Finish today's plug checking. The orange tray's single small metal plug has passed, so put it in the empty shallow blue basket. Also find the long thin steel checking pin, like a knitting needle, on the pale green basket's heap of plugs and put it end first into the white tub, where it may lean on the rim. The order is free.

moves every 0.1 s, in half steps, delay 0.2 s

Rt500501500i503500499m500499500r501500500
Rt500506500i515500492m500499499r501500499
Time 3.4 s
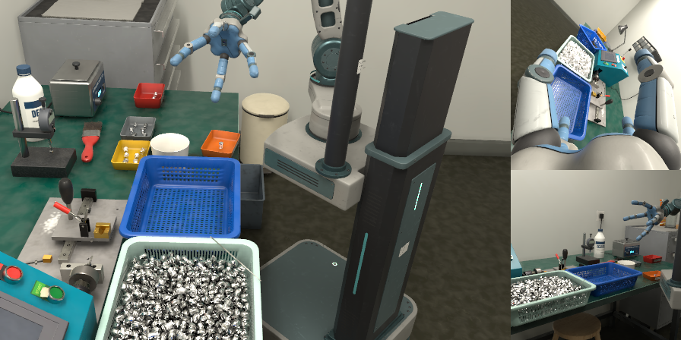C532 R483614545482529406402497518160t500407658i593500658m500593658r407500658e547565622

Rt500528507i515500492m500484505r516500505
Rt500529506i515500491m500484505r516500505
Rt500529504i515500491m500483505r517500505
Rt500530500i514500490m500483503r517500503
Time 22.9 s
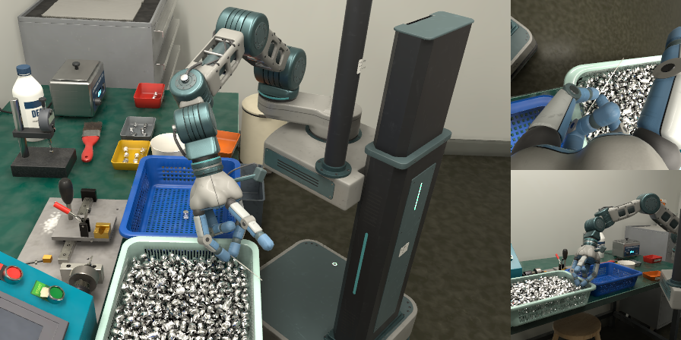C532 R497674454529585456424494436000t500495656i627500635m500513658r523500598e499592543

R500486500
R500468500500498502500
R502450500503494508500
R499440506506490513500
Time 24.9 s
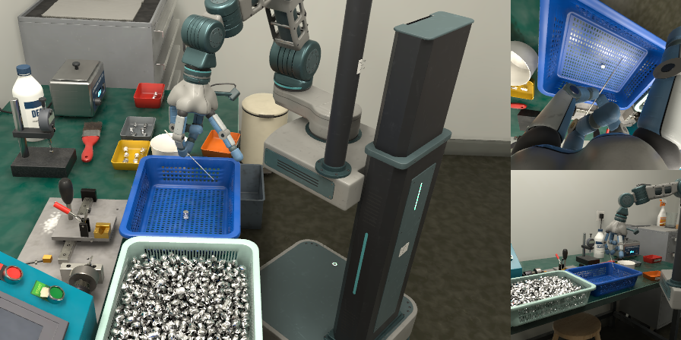C532 R468653520485597484466479408000t500495656i627500635m500513658r523500598e519571586

R457492600511486520500
R457492600510488523500
R459492596510488523500
R462492589509488521500
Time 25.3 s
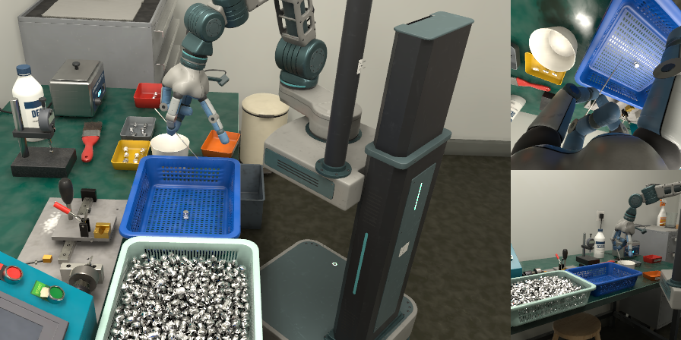C532 R459651541472595488480482404000t500495656i627500635m500513658r523500598e526567597

R466492576509488517500
R474494563506492513500
R481496546504494510500
R487498531503496508500
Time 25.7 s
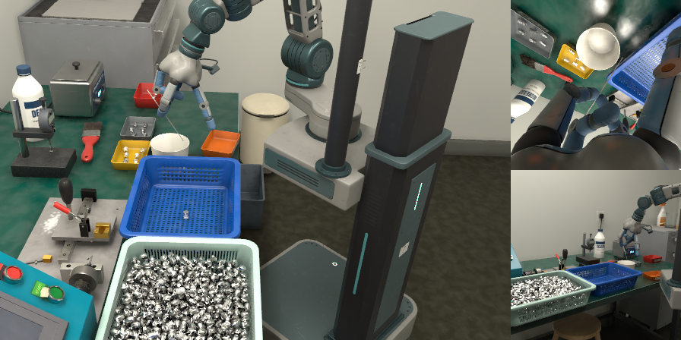C532 R450650560459591491492486401000t500495656i627500635m500513658r523500598e532566606

R494498515
hold
hold
R500500500
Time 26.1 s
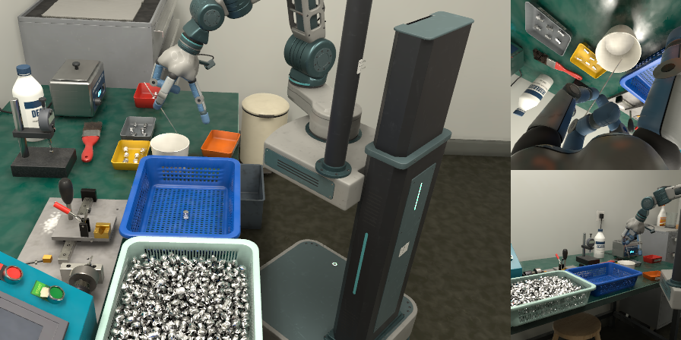C532 R447649568454588491496488401000t500495656i627500635m500513658r523500598e534565608

R500502500
R502516500
R504534497
R504552497500500498500
R506566497
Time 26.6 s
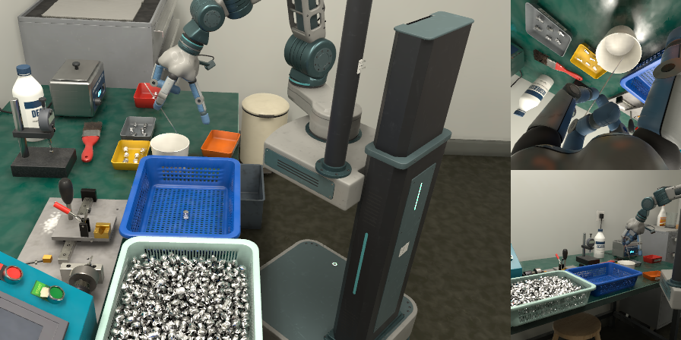C532 R447650568454588492495488401000t500495656i627500635m500513658r523500598e534566608

R506568497e483516482
R508562497498500500500
R508550497
R506540497498500498500
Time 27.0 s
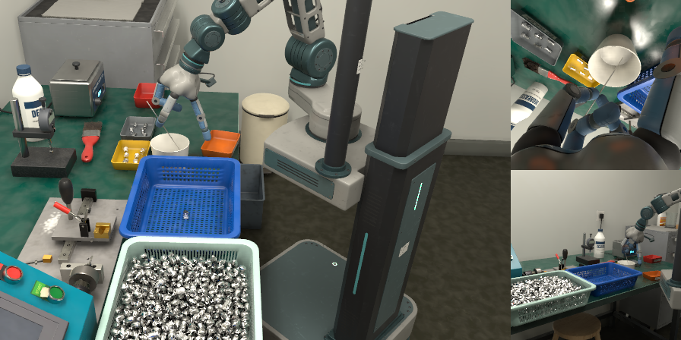C532 R448663567455589492495488401000t500495656i627500635m500513658r523500598e529568605

R504530497
R502520500
R500510500
R500504500
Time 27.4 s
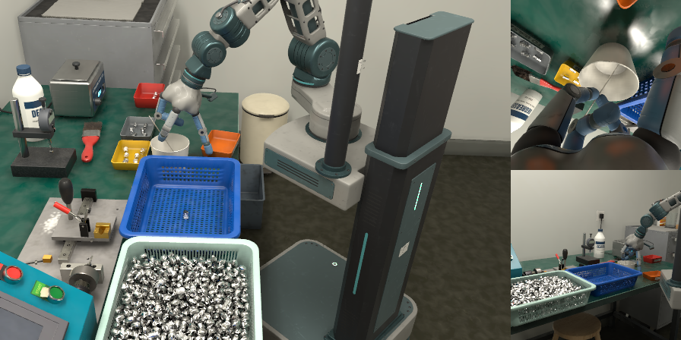C532 R449673566455589491495487401000t500495656i627500635m500513658r523500598e526570602

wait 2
Rt500498500m500501500
hold
Rm500501500
Rt500498500m500501500
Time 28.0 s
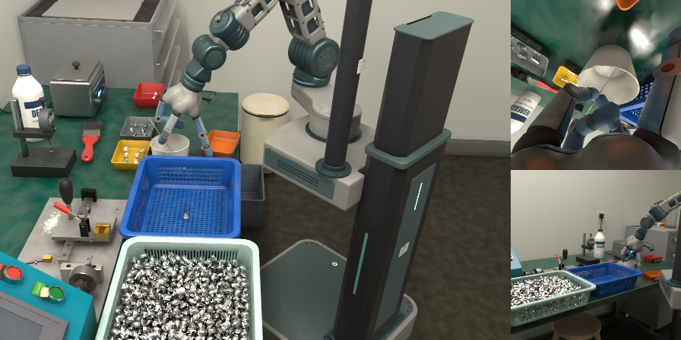C532 R449674566456589490495487401000t500494656i627500635m500513658r523500598e526570602

hold
Rt500498500m500501500
Rt500498500m500501500
Rm500501500
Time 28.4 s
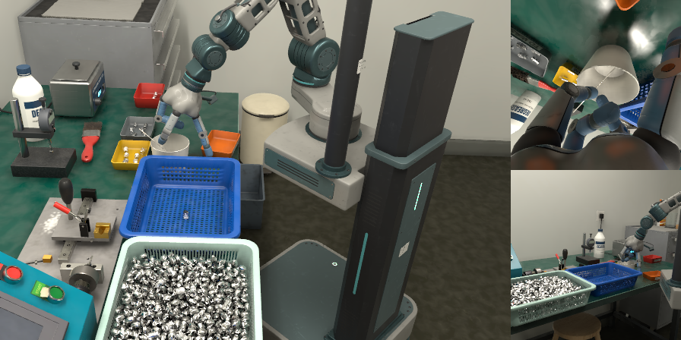C532 R449674566456589490495487401004t500491656i627500635m500515658r523500598e526570602

Rt500498500m500501500
Rt500498500m500501500
Rt500497501m500501500
Rt500497501m500501500
R502496500t500497501m500501500
R504482501t500497501m500501500
R507462503t500497501m500501500
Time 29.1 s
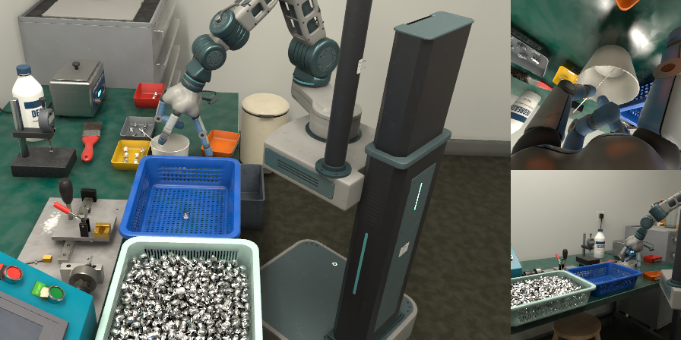C532 R449674566456589490495487401010t500487656i627500635m500516658r523500598e526570602

R513436504t500497501m500501500
R519418503m500501500
R523408504m500501500
R527408506t500499500
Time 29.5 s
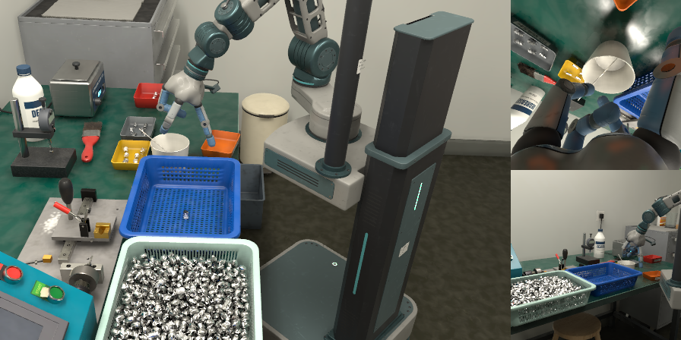C532 R451664567455589490495487401015t500483657i627500635m500517658r523500598e530568605

R527418506
R525430504
R517448503
R512466502
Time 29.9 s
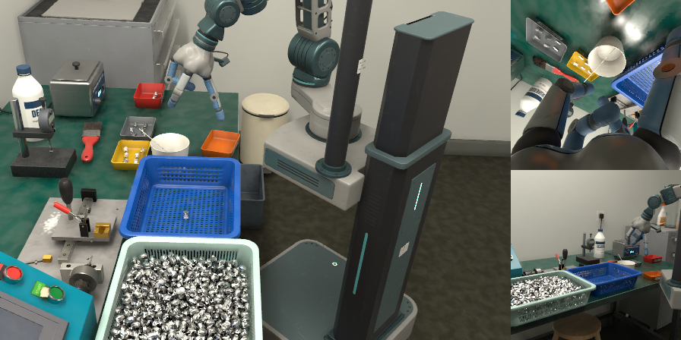C532 R457645568455589490495486401017t500482658i627500635m500518658r523500598e541564612

R506484501
hold
hold
hold
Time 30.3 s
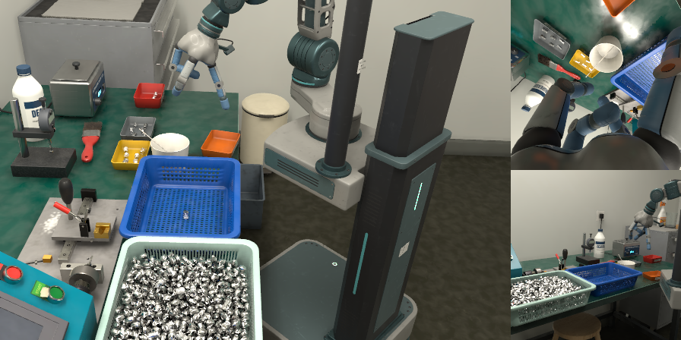C532 R459639569455589490495487401017t500482657i627500635m500518658r523500598e545564615

hold
hold
hold
hold
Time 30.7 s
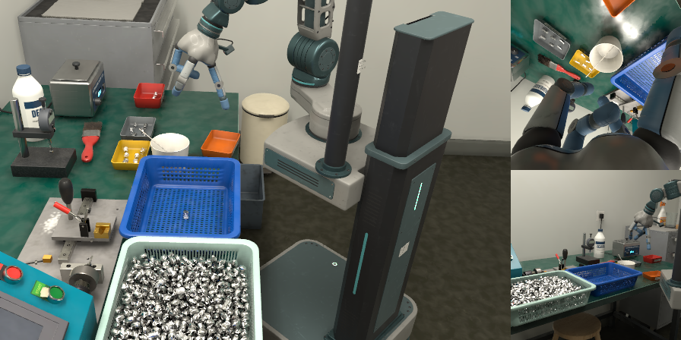C532 R459639569455589490495487401017t500482657i627500635m500518658r523500598e545564615

hold
hold
hold
hold
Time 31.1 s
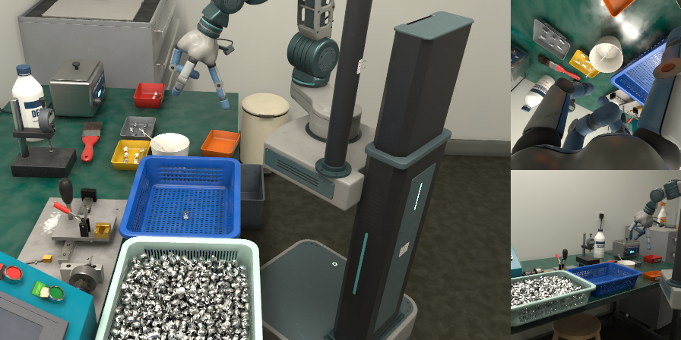C532 R459639569456589490495487401017t500482657i627500635m500518658r523500598e545564615

done
